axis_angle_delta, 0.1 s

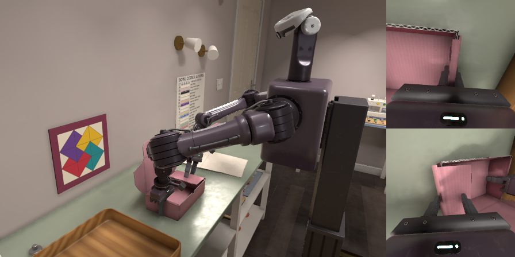R 509 -42 897, -1 45 -89, -1 89 45, 53. L 500 189 835, 0 0 -100, -3 100 0, 9. Base. Camera -38 935 1517, 46 -83 -32, -87 -49 4

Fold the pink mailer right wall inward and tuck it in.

right position: 0.0 0.2 -0.6; rotation: -1.00 -0.04 0.00 7.0; gripper: 5.2
left position: -0.1 -0.1 -0.6; rotation: 0.15 0.99 0.06 0.3; gripper: 0.7
base: 0.0 0.0 0.0
